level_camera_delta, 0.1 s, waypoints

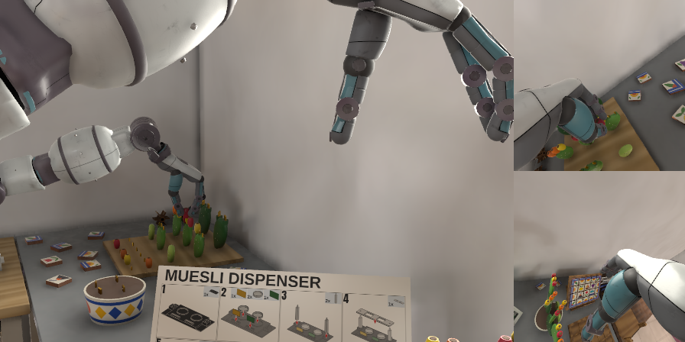R 153 69 550, 10 99 -3, 95 -10 -28, 119, tips 21 -14 152, 30 130 154, 6 130 155. L -200 457 1604, -4 100 4, -92 -2 -39, 8, tips 22 -42 154, 34 -70 155, 9 -72 155. Camera 629, 0 21 98, 100 -1 0

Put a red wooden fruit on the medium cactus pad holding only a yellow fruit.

R500500500500500500500t500500500i500500500m500500500 L520507504500510499492t500493498i500502499m500505498
